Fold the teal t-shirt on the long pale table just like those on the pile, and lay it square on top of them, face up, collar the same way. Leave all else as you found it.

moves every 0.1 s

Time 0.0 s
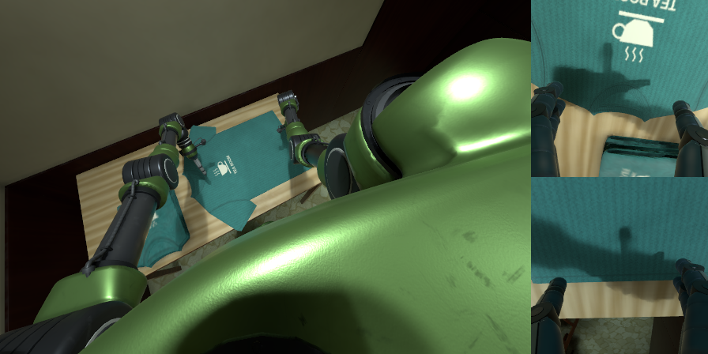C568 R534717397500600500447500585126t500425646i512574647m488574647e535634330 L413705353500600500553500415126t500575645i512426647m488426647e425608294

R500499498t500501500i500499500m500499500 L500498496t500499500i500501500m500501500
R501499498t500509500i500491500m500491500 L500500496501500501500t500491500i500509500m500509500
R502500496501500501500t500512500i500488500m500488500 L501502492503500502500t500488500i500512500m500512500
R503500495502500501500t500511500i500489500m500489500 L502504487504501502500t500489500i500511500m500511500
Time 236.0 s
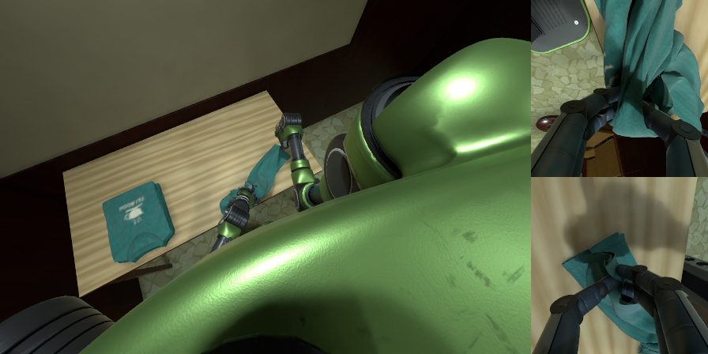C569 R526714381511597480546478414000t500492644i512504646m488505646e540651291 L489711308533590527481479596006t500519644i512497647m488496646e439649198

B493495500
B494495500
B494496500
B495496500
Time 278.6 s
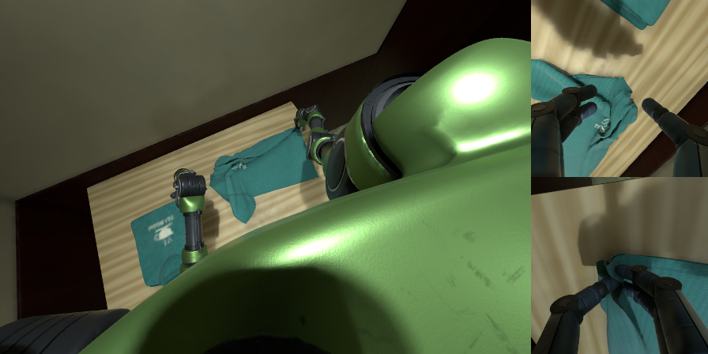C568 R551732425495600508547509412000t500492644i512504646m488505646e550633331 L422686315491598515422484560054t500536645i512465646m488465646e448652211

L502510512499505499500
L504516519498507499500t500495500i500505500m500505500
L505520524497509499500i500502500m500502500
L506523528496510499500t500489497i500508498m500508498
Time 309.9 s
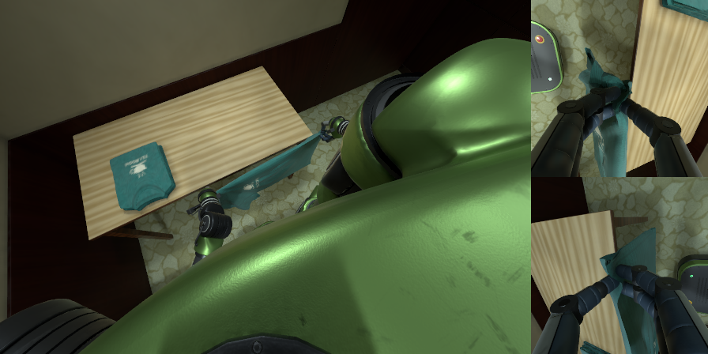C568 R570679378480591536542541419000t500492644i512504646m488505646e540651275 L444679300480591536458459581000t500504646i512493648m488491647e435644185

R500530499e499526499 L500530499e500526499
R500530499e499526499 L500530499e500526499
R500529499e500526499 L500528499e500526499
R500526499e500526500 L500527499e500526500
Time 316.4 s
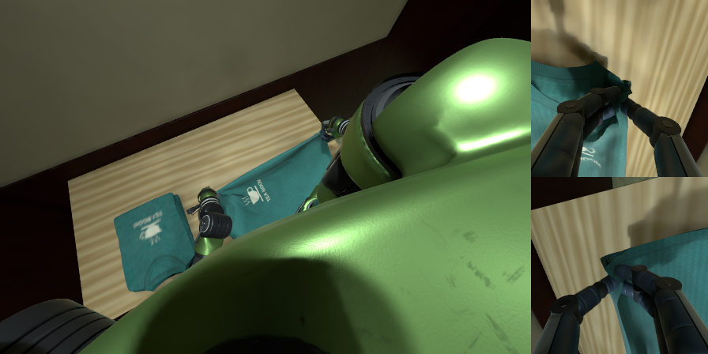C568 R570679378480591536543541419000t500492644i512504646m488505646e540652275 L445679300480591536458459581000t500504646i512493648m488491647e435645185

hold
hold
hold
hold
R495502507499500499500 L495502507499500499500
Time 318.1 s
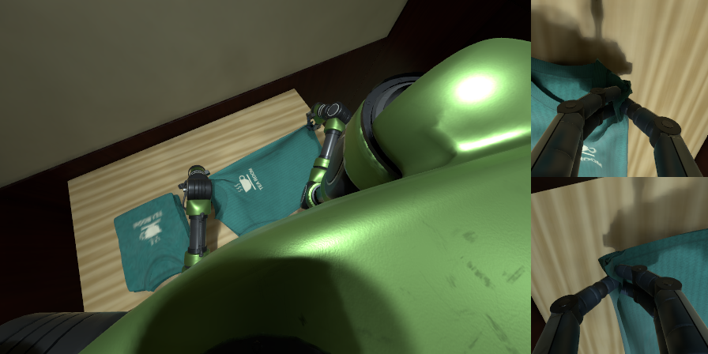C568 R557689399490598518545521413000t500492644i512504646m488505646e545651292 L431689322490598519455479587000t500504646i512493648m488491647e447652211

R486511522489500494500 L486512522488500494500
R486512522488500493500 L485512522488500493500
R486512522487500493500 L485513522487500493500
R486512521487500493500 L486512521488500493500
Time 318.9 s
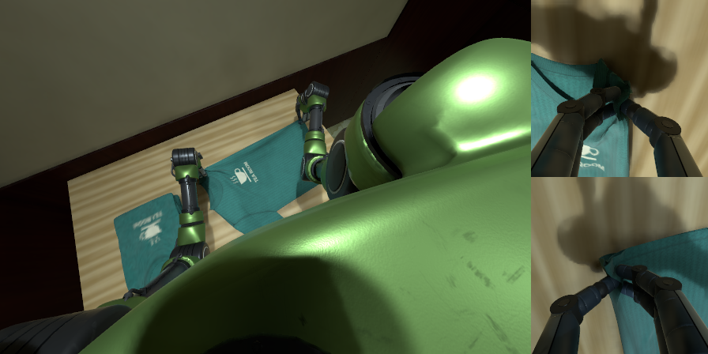C568 R548698414505599490546489412000t500492644i512504646m488505646e545642317 L422698336505599490454511588000t500504646i512493648m488491647e443649241

R489508516494500496500 L489508516494499497500
R490508515495500497500 L490508515495500497500
R490507514495500497500 L490508515495500497500
R491507514495500497500 L490508514495500497500
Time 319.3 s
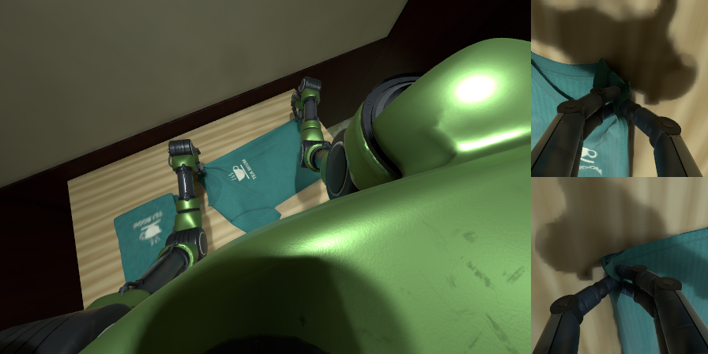C568 R545702419509598482546480413000t500492644i512504646m488505646e544637327 L419702341509598482455520587000t500504646i512493648m488491647e440646251

R491506513496500497500 L490507513496500498500
R491506513497500498500 L491507512496500498500
R492505512497500498500 L492506511497500498500
R493505511 L492505511
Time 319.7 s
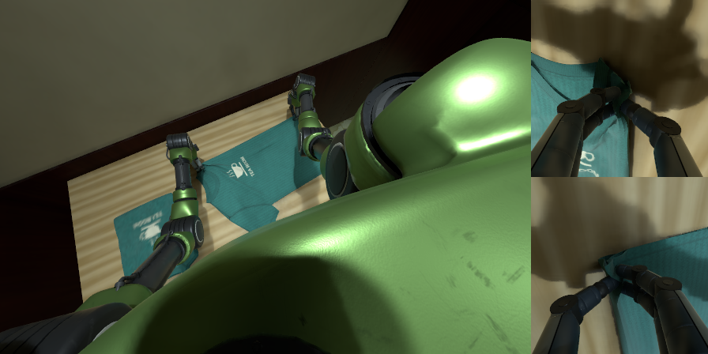C568 R542704424512597477545474414000t500492644i512504646m488505646e542630336 L416704346512597477455526586000t500504646i512493648m488491647e437642259

R493504509498500499500 L493504509499500499500
R495502505 L495503506
hold
hold
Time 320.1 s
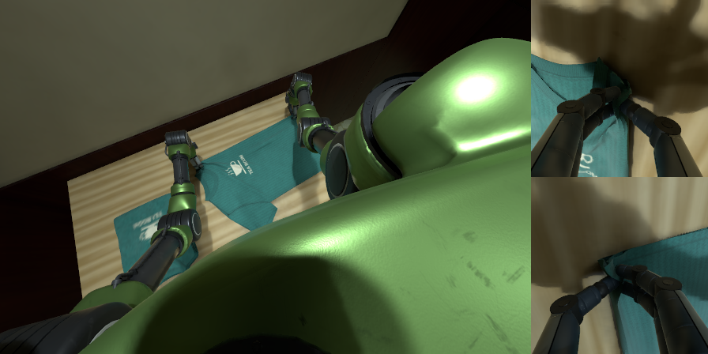C569 R540706426513596475545472415000t500492644i512504646m488505646e541626341 L414706349513596476456527585000t500504646i512493648m488491647e436639263

hold
hold
R500499499
hold
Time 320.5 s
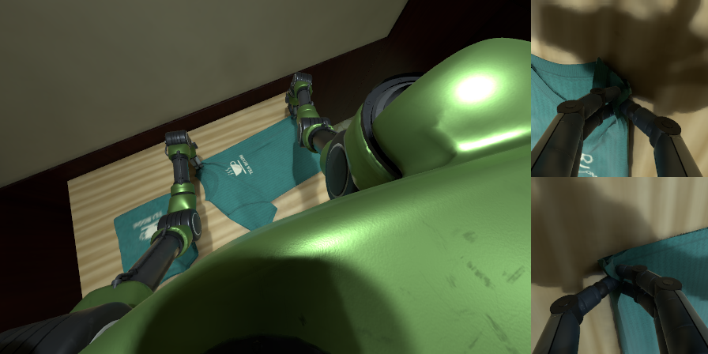C568 R540706427513596476545472415000t500492644i512504646m488505646e541626341 L414706349513596476456527585000t500504646i512493648m488491647e436639263

Rt500524486i500482490m500481490 Lt500472482i500523487m500523488
R499498499t500509494i500496496m500496496 Lt500489491i500508493m500509494
Rt500488500i500516500m500515500 Lt500514499i500487499m500489499
Rt500477502i500523501m500523501 Lt500526500i500479500m500479500
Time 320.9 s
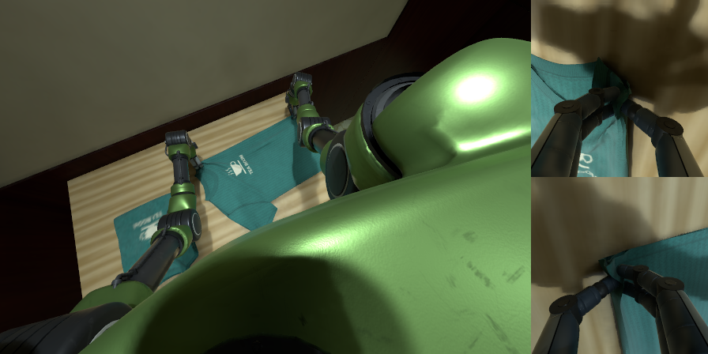C568 R540706427513596476545472415000t500491643i512507645m488507645e541626341 L414706349513596476456527585000t500506644i512491646m488490646e436639263

Rt500474503i500527502m500526502 Lt500530501i500475501m500476501
Rt500483502i500517501m500517501 Lt500520500i500483500m500484500
Rt500494500i500508500m500507500 Lt500507500i500493500m500494500
Ri500501500
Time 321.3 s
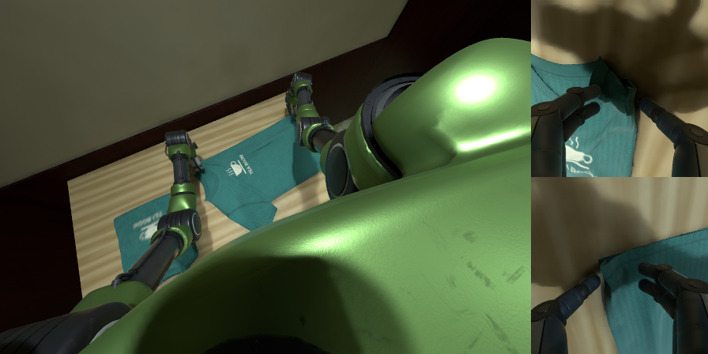C568 R540706427513596476545472415046t500468645i512531646m488531647e541625341 L414706349513596476456527585046t500532646i512469647m488469647e436639263

L500499499
R500498499 L499499500t500499500
hold
R499498500 L499498500
R498498500 L499498500
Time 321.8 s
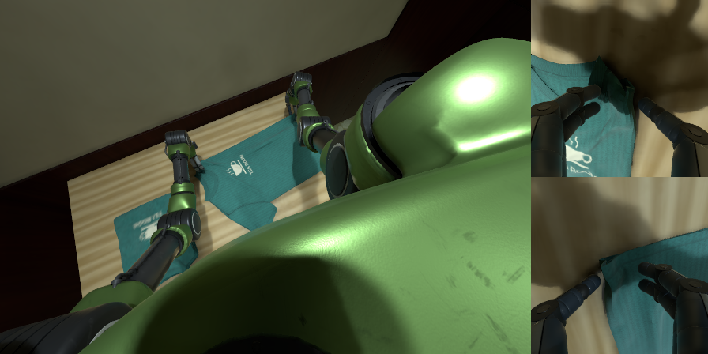C568 R540706427513596476545472415045t500468645i512530647m488531647e541625341 L414706349513596476456527585046t500532645i512469647m488469647e436639263

R498497501 L498498501
R498496501 L498497501
R498495501 L498496502
R498494501 L498495501
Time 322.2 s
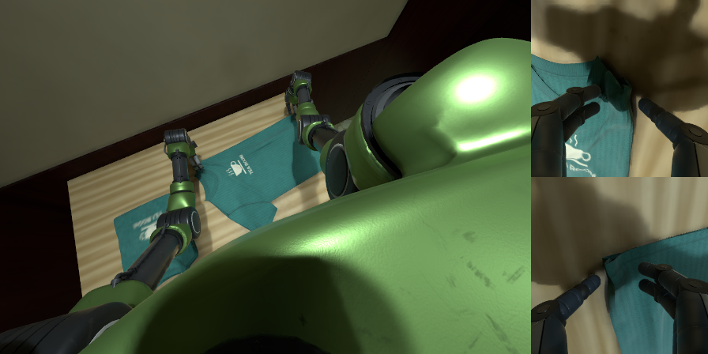C568 R539705428513596476545472415045t500468645i512530647m488531647e541624342 L413705350513596476456527585046t500532645i512469647m488469647e435639264

R498493500 L499494501
R499491500501500500500 L499492500
R500486498502500501500 L500486499501500501500
R501479497504500502500 L501480497503500502500
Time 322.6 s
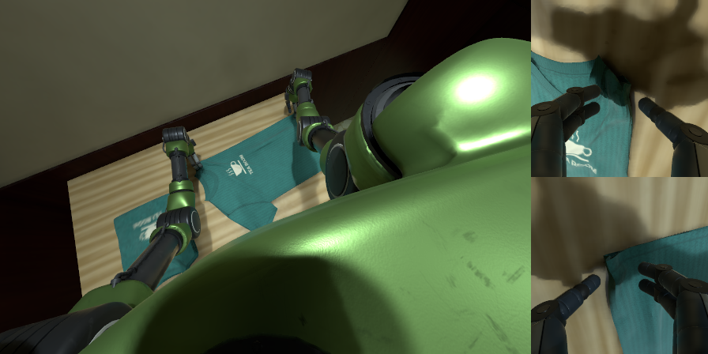C569 R539702428513596477545474415045t500468645i512530647m488531647e541625341 L413701351512596477455526586045t500532645i512469647m488469647e435638264

R502472495506500503500 L502473495506500503500
R502469494507500504500 L502470494508500504500
R503470492508500504500 L503470493508500504500
R505474490508500504500 L505475491508500504500
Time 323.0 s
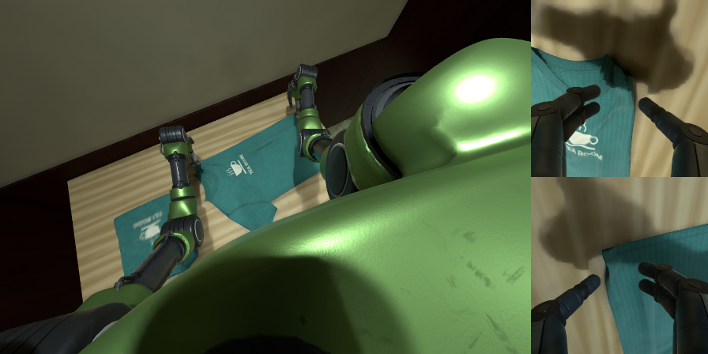C568 R540692427508599486546484413045t500468645i512530647m488531647e542632334 L414692349508599485454517587045t500532645i512469647m488469647e437642259

R507481486507500504500 L508482486507499504500
R512486479506499504500 L512487479506499504500
R518490470506499504500 L518490470506499503500
R523491462506499503500 L524491463506499503500
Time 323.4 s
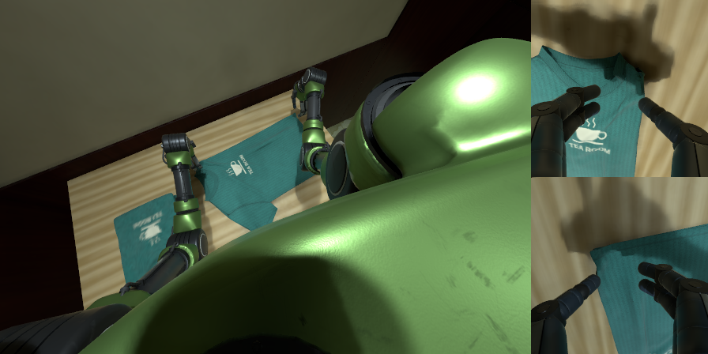C569 R545687420503600494547493412045t500468645i512530647m488531647e544639324 L419687342504600494453507588045t500532645i512469647m488469647e441646248

R527492456506499503500 L528493456506498503500
R528493454505498503500 L530494455505498503500
R527496455504498502500 L528496455503498502500
R526498457502498501500 L526498459502499501500
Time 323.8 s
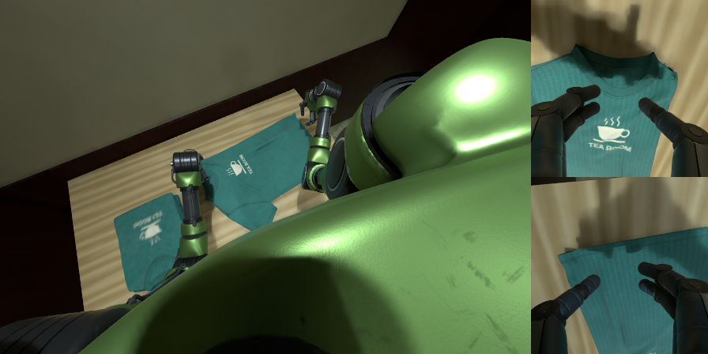C568 R554685405500600500549500413045t500468645i512530647m488531647e546646309 L428685328500600500451500587045t500532645i512469647m488469647e445651232

R523500461 L524500462501499500500
R522502464500499500500 L523503465500499500500
R520504467500499500500 L521505466
R520507467 L521508467500499500500
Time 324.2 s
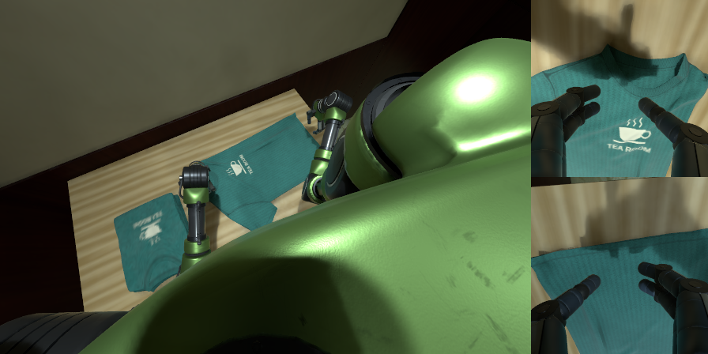C568 R562686393500600501550501413045t500468645i512530647m488531647e547649298 L437686316500600500450500587045t500532645i512469647m488469647e447652218

R519509468499498500500 L520510468500498500500
R519512468 L520513469
R519514469 L519515470
R518517470500499500500 L519517470
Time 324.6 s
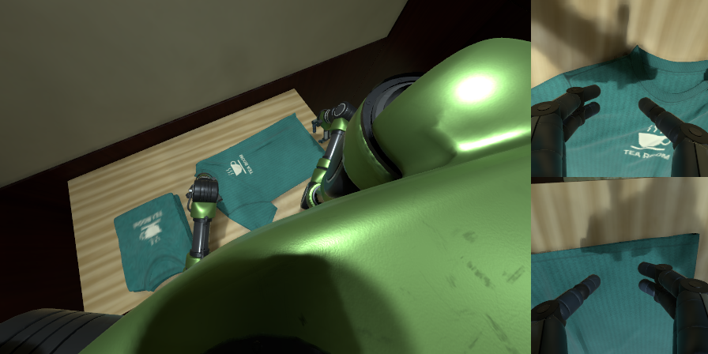C568 R568691383500600500551500414045t500468645i512530647m488531647e546651290 L443691306499600500448499586045t500532645i512469647m488469647e446651207

R517519470 L518519471500499499500
R515517475 L516517475
R510511484 L510511483
L504505492
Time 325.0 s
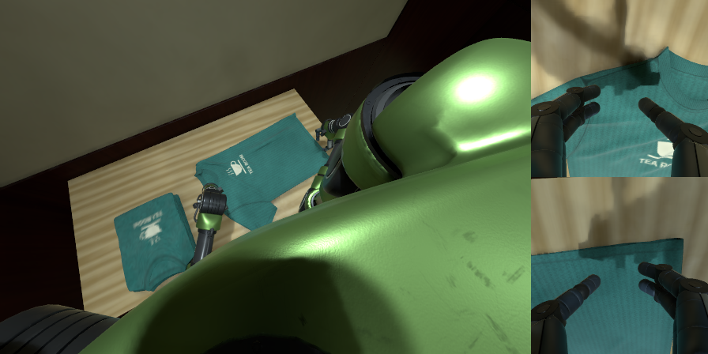C568 R573696376500600500552501415045t500468645i512530647m488531647e544652284 L448696299500600500448500585045t500532645i512469647m488469647e444650199

hold
hold
R500499499
hold
hold
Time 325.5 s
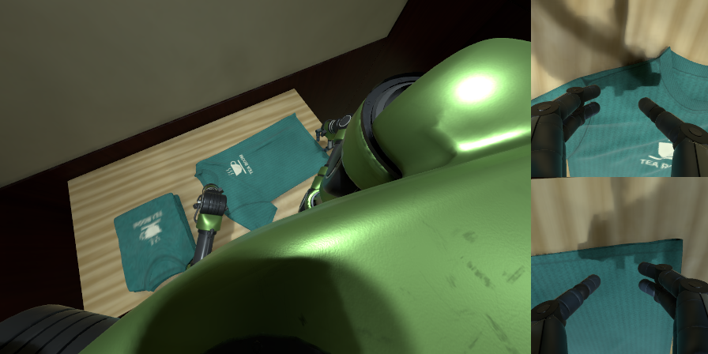C568 R573696375500600500552500415045t500468645i512530647m488531647e544652284 L448696298500600500448500585045t500532645i512469647m488469647e444650198

R500499498
R500499498
R500499498
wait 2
R499504499 L500504499
R499509499 L500509499
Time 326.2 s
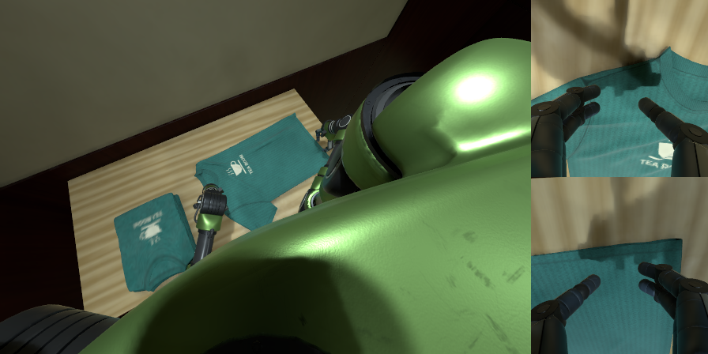C568 R573697375500600500552500415045t500468645i512530647m488531647e544652283 L448697298500600500448500585045t500532645i512469647m488469647e444650198

R498514498 L500515499
R498517498 L499518499
R497519498 L499520499
R497520499 L499520499
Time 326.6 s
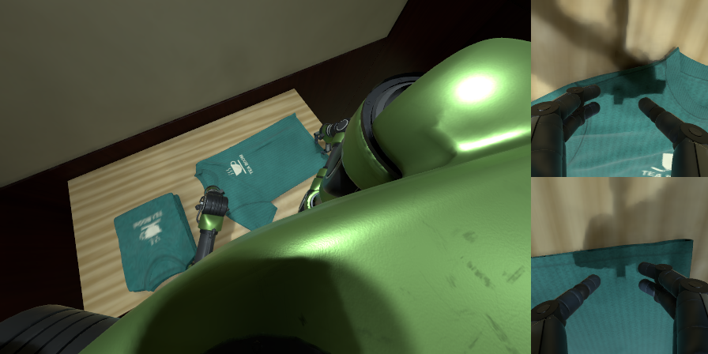C568 R573703375500600500552500415045t500468645i512530647m488531647e544652283 L448703298500600500448500585045t500532645i512469647m488469647e444650198

R497518498 L499518500
R498515499 L499515500
hold
L500504499
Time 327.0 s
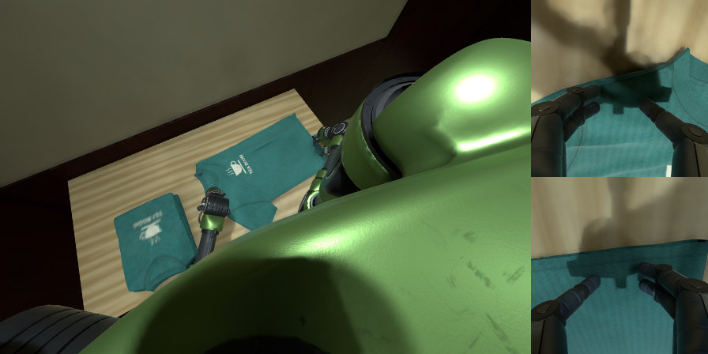C568 R572708375500600500552500415045t500468645i512530647m488531647e543652282 L448708299500600500448500585045t500532645i512469647m488469647e444650198

R500500499
hold
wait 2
R500501499 L500500499
R500502499 L500502499
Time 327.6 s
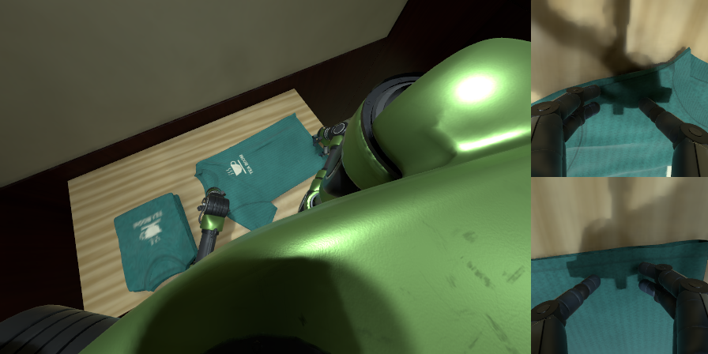C568 R572709375500600500552500415045t500468645i512530647m488531647e543652282 L448709299500600500448500585045t500532645i512469647m488469647e444650198

R500503499 L500503499
R500502499 L500503499
R500502499 L500502499
R500503499 L500503499
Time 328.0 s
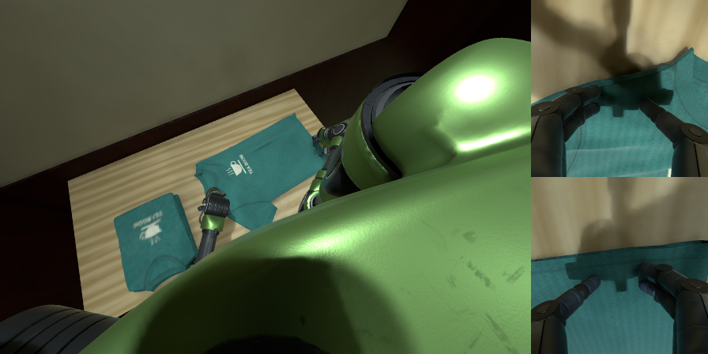C568 R572710375500600500552500415045t500468645i512530647m488531647e543652282 L448710299500600500448500585045t500532645i512469647m488469647e444650198

R500503499 L500503499
R500503499
R500504499
R500503499 Lm500501500
hold
